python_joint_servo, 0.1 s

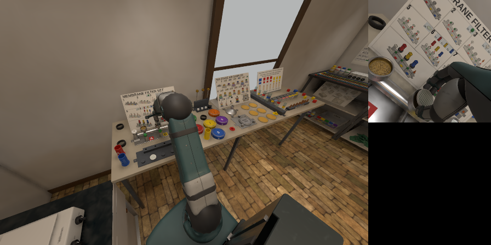R joints 15 35 91 17 0, 688 -155 104, 0 0 -100, 96 -26 0, 33, tips 15 22 124, 24 70 125, 6 71 125. Torso joints 549. Base. Head -38 41. Camera 7 121 709, 60 -47 -65, -62 -79 0
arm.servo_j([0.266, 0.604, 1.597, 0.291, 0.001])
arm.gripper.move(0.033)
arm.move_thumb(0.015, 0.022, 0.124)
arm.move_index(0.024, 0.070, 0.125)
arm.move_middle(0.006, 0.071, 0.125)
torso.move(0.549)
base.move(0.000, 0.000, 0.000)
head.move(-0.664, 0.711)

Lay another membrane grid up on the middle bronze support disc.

arm.servo_j([0.267, 0.604, 1.613, 0.255, 0.001])
arm.gripper.move(0.019)
arm.move_thumb(0.016, 0.032, 0.123)
arm.move_index(0.023, 0.065, 0.124)
arm.move_middle(0.006, 0.065, 0.123)
